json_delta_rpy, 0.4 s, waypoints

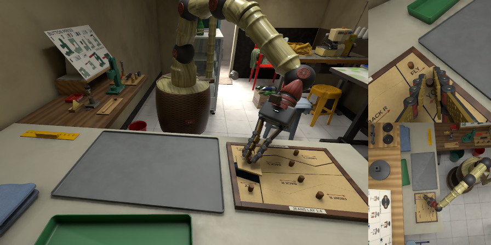R 736 58 83, 32 -61 -72, -88 -47 0, 13. Camera 1080 -238 470, -81 19 -55, 23 97 -1

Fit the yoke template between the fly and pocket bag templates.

{"arm": {"position": {"x": 0.1, "y": -0.5, "z": -15.1}, "grip": 0.00}}
